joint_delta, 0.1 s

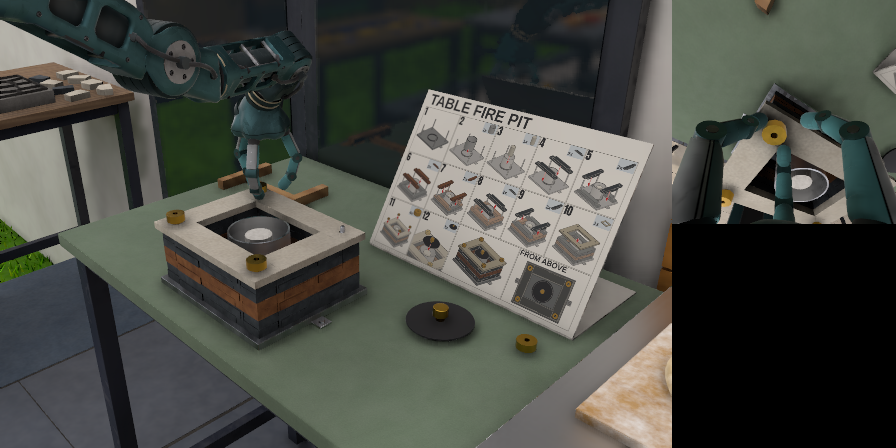R joints 9 49 38 40 -82 95, 632 -12 131, 0 0 -100, -29 -96 0, 46, tips 0 -31 152, 27 16 152, -27 15 153. Torso joints 826. Base. Camera -330 -630 603, 81 40 -44, 44 -90 -2

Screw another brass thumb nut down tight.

R513544407506530458501t500500500i500500500m500500500 B500500500
